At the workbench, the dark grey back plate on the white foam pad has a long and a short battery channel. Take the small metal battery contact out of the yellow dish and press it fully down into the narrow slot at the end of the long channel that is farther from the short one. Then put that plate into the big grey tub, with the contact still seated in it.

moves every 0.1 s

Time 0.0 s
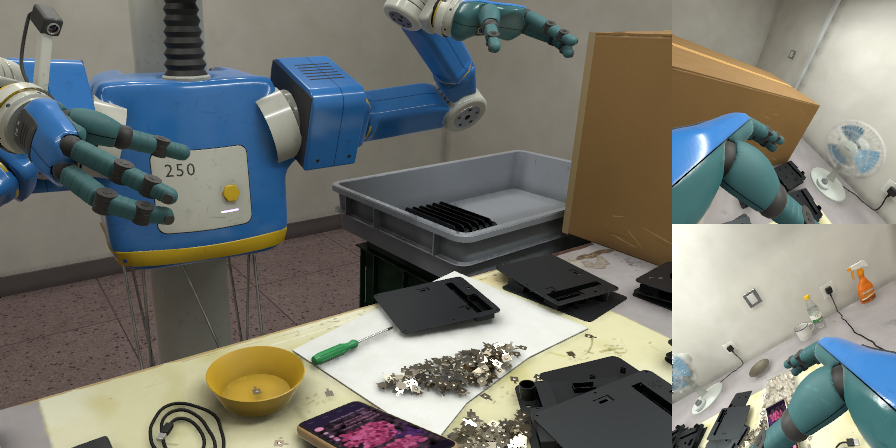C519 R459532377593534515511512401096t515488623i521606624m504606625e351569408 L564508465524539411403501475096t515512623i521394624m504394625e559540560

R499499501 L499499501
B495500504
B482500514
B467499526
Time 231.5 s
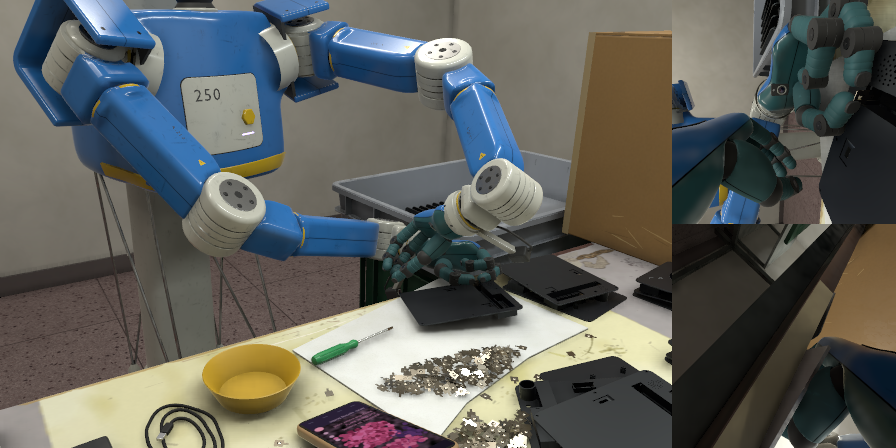C519 R551593456513498401598488514000t518536606i519555607m506544566e454567458 L520592463436577494515505401010t515466624i521440625m504441625e543522513

Ri500499500
hold
hold
hold
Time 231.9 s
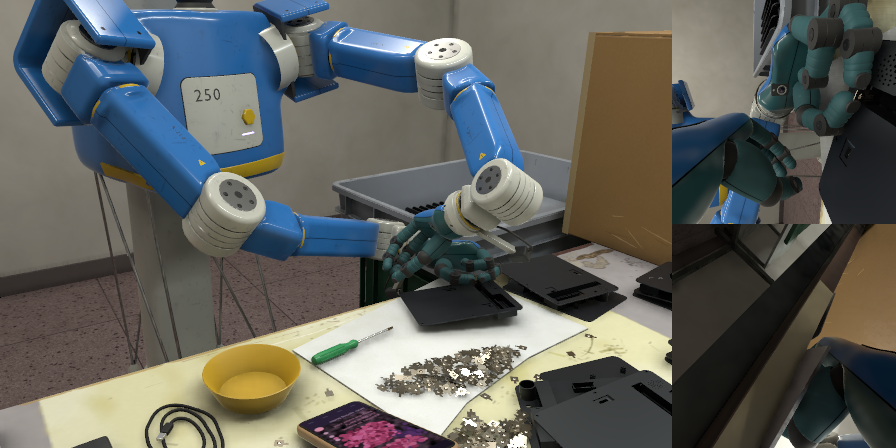C519 R551593456513498401598488514000t518536606i519554608m506544566e454567458 L520592463436577494515505401010t515466624i521440625m504441625e543522513

hold
hold
hold
hold
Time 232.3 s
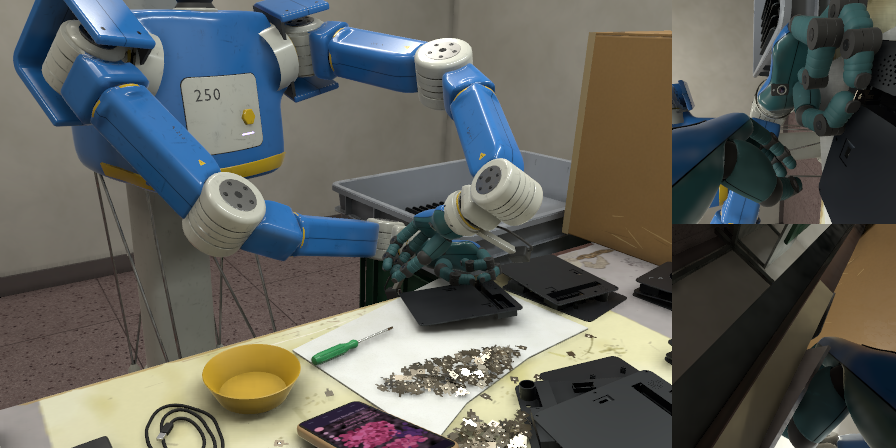C519 R551593456513498401598488514000t518536606i519554608m506544566e454567458 L520592463436577494515505401010t515466624i521440625m504441625e543522513

hold
hold
hold
hold
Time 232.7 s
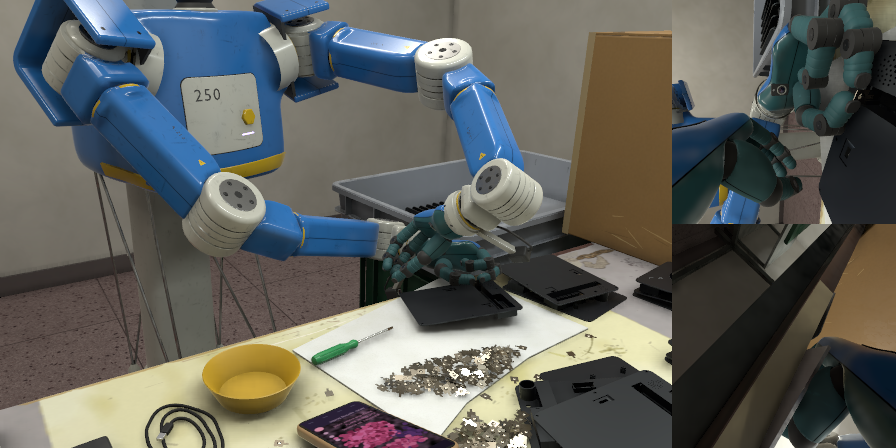C519 R551593456513498401598488514000t518536606i519554608m506544566e454567458 L520592463436577494515505401010t515466624i521440625m504441625e543522513

Rt500499500
hold
hold
hold
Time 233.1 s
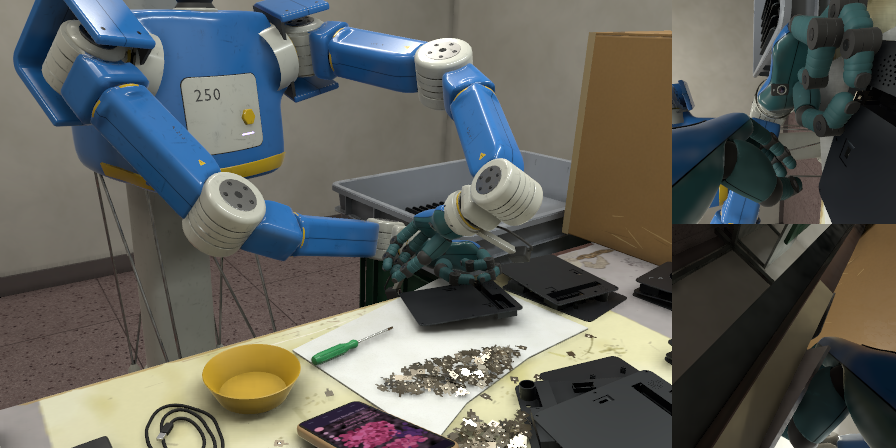C519 R551593456513498401598488514000t517535606i519554608m506544566e454567458 L520592463436577494515505401010t515466624i521440625m504441625e543522513

hold
hold
hold
Rt500501500
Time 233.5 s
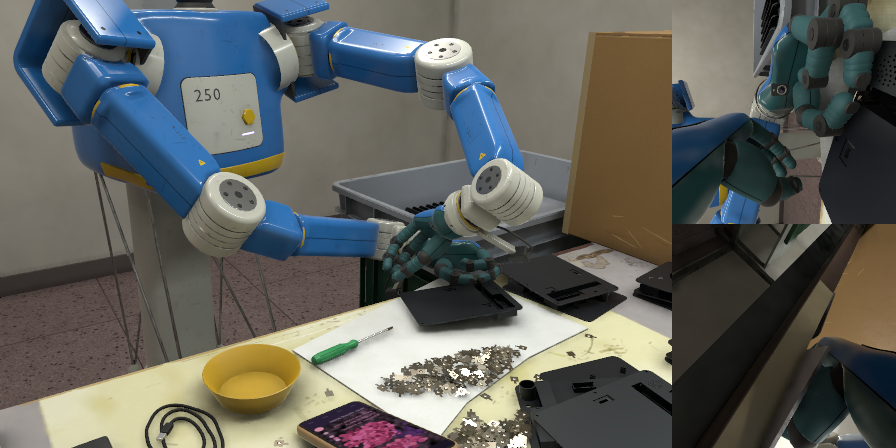C519 R551593456513498401598488514000t517535606i519554608m506544566e455567458 L520592463436577494515505401010t515466624i521440625m504441625e543522513

hold
hold
hold
hold
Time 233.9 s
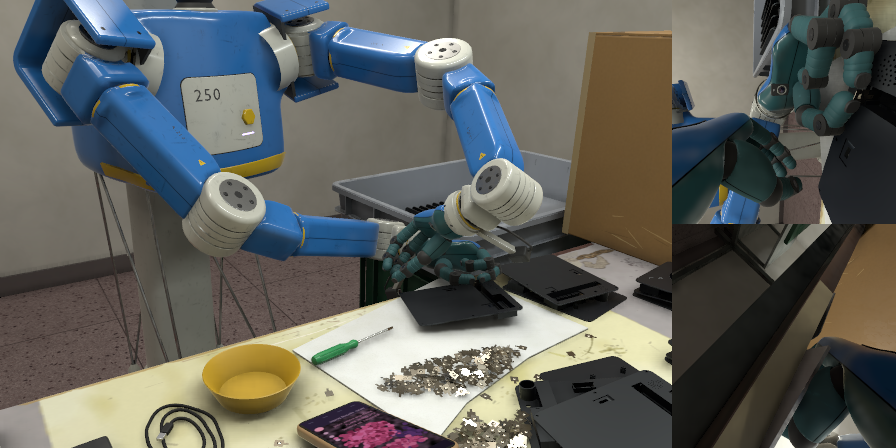C519 R551593456513498401598488514000t517536606i519554608m506544566e454567458 L520592463436577494515505401010t515466624i521440625m504441625e543522513

hold
hold
hold
R500498500i499500500
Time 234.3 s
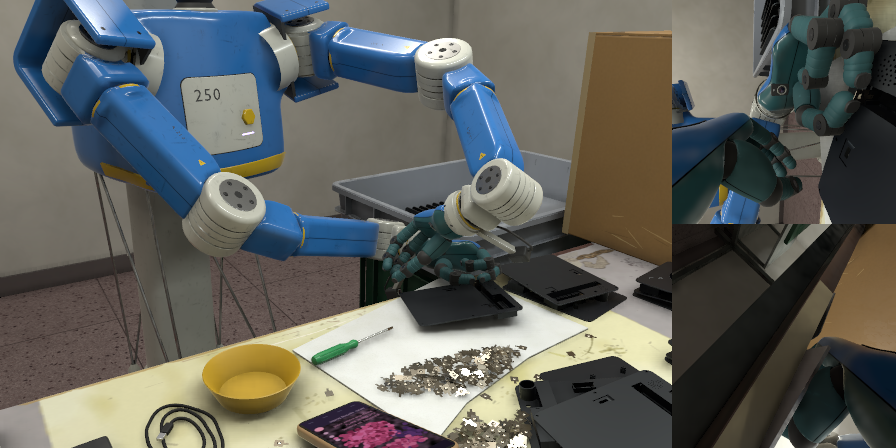C519 R551593456513498401598488514000t517536606i519554608m506544566e454567458 L520592463436577494515505401010t515466624i521440625m504441625e543522513

hold
R500498501
R500499501
hold
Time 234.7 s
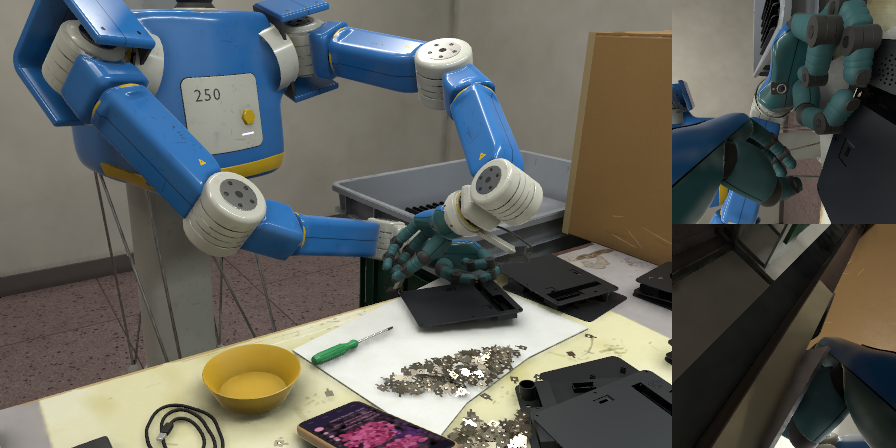C519 R551593456513498401598488514000t517536606i519554608m506544566e455567458 L520592462436577494515505401010t515466624i521440625m504441625e543522513

hold
Rt500499500
hold
hold
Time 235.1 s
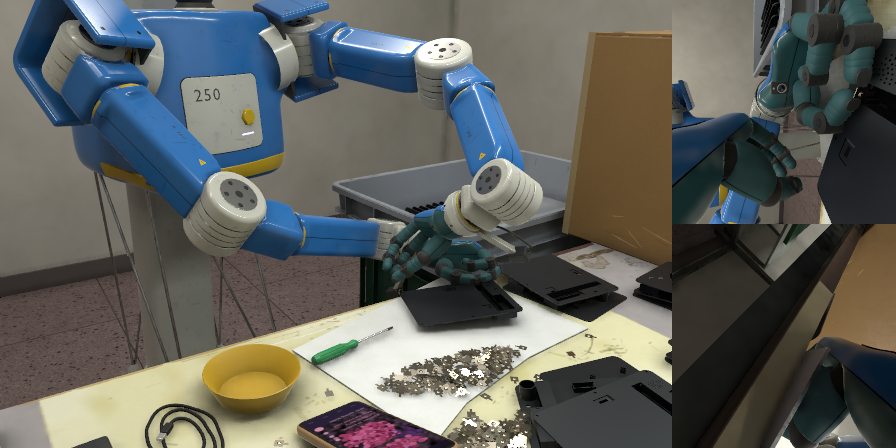C519 R551593456514498401598488514000t517535606i519554608m506544566e455567458 L520592462436577494515505401010t515466624i521440625m504441625e543522513

hold
hold
Rt501501500
hold
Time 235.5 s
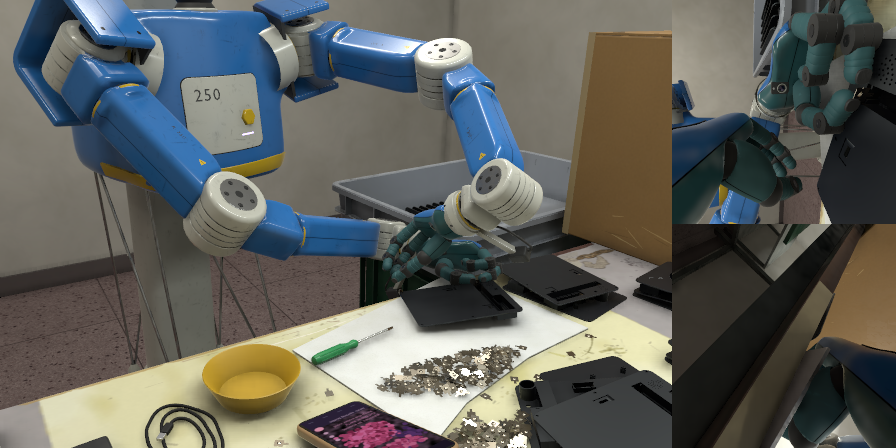C519 R551593456514498401598488514000t517535606i519554608m506544566e455567458 L520592463436577494515505401010t515466624i521440625m504441625e543522513

hold
Rt501499499i500501499
Ri499502499
Rt500498500i499502500
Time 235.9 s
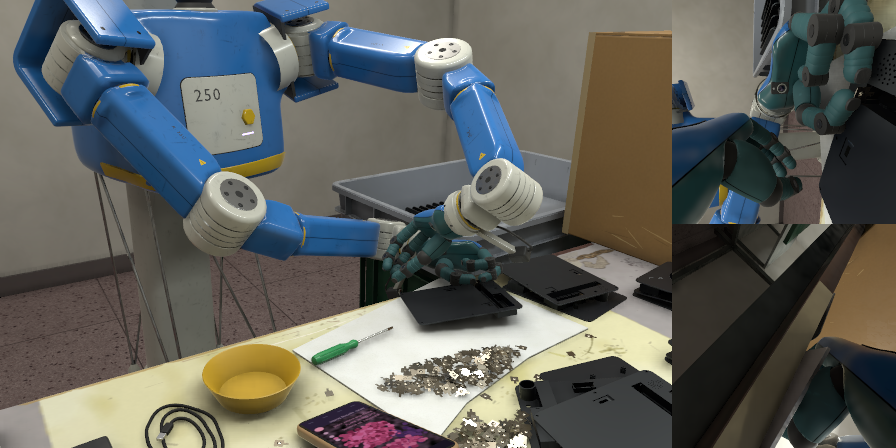C519 R551593456514498401598488514000t518535606i519555607m506544566e455567458 L520592462436577494515505401010t515466624i521440625m504441625e543522513

hold
hold
Ri500499500
hold
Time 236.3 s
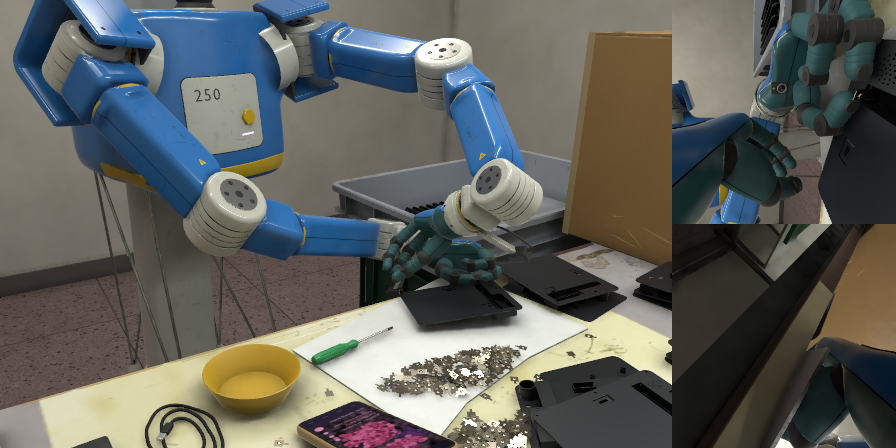C519 R551593456514498401598488514001t517534606i519556607m506544566e455567458 L520592463436577494515505401010t515466624i521440625m504441625e543522513

hold
hold
Ri500501500
hold
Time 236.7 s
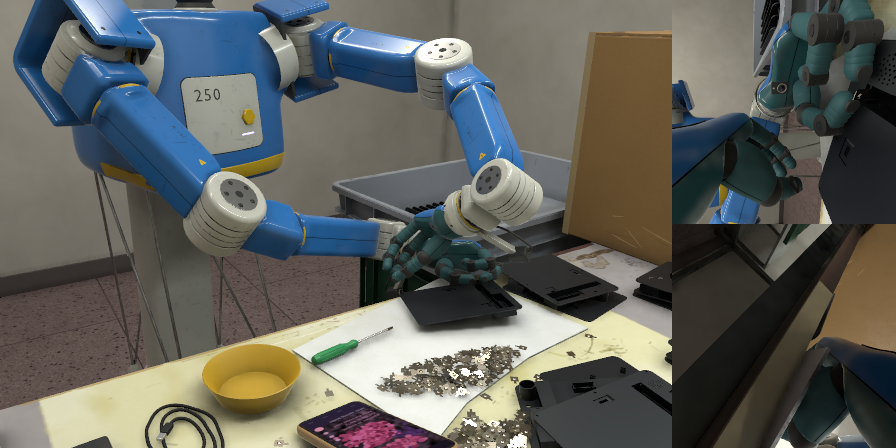C519 R551593456514498401598488514001t517534606i519556608m506544566e455567458 L520592463436577494515505401010t515466624i521440625m504441625e543522513

hold
hold
hold
Ri500499500
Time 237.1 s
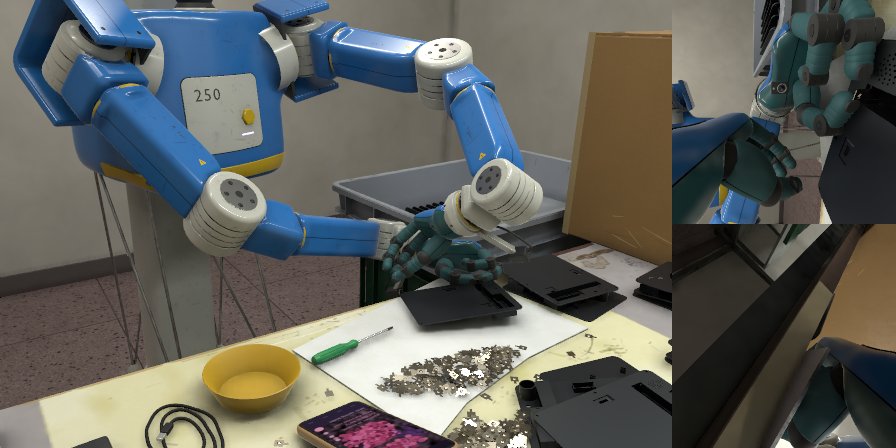C519 R551593456514498401598488514001t517534606i519557607m506544566e455567458 L520592463436577494515505401010t515466624i521440625m504441625e543522513

hold
hold
hold
hold
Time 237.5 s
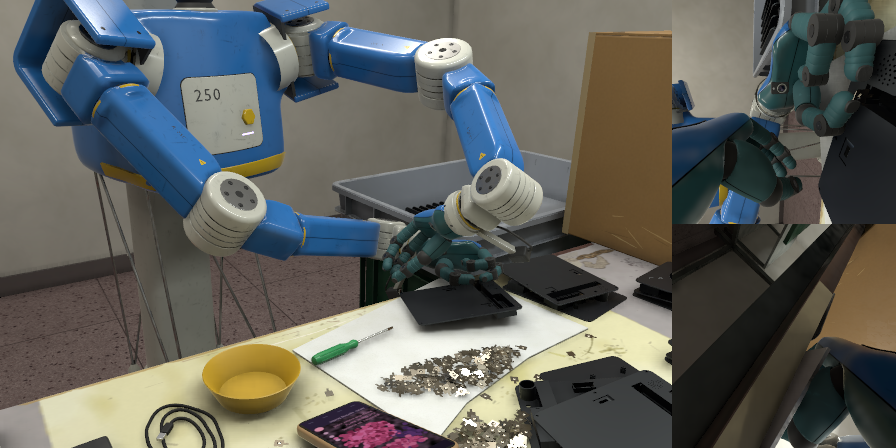C519 R551593456514498401598488514001t517534606i519556608m506544566e455567458 L520592463436577494515505401010t515466624i521440625m504441625e543522513

hold
hold
hold
hold
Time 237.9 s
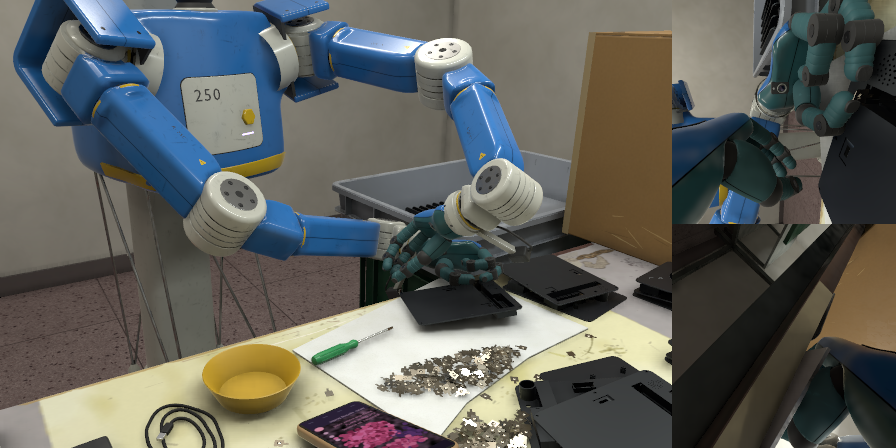C519 R551593456514498401598488514001t517534606i519556608m506544566e455567458 L520592463436577494515505401010t515466624i521440625m504441625e543522513

hold
hold
hold
hold
